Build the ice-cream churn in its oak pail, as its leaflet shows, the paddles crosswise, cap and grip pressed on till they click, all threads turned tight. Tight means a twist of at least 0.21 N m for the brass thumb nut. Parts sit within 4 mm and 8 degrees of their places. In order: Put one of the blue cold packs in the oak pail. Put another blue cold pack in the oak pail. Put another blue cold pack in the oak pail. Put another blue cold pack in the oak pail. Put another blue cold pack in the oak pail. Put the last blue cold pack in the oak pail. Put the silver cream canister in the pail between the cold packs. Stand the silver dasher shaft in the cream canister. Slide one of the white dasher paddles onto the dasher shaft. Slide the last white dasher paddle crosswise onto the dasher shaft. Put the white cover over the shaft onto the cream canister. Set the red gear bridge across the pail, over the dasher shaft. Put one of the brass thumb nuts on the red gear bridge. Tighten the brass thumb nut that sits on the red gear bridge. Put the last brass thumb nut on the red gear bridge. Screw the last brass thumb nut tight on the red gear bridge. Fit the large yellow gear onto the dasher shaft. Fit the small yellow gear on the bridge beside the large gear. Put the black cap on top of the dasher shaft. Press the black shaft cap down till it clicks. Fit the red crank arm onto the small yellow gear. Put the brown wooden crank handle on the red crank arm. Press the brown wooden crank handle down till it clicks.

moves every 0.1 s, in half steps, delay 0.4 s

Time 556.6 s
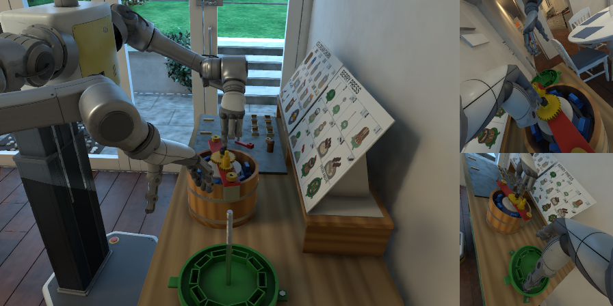C530 R480603383500600500578500563104t509490633i525612635m506613635r489613631e378551343 L504612454495597475496525597000t522452587i519448634m507453580r489457571e492595574

L494444496532500491500
L496456496530500493500
L498474498518500497500
hold
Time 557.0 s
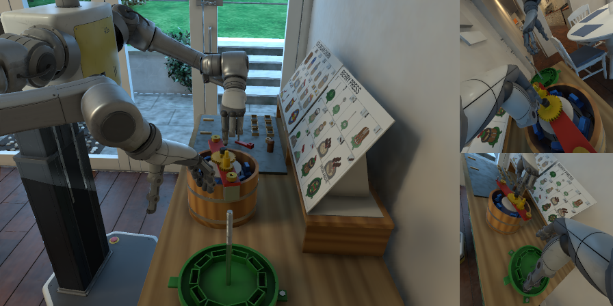C530 R481603383500600500578500563104t509490633i525612635m506613635r489613631e378551343 L504609455495598480496520598000t522452587i519449634m507453580r489457571e495591572

L498498506
hold
hold
hold
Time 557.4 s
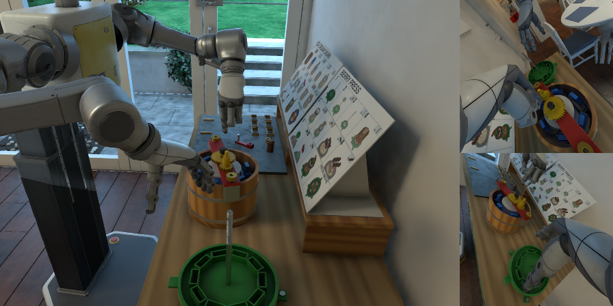C530 R480603382500600500578500563104t509490633i525612635m506613635r489613631e377551343 L504600454500600500496500600000t522452587i519449634m507453580r489457571e502576563

L498500500
L498500500
hold
hold
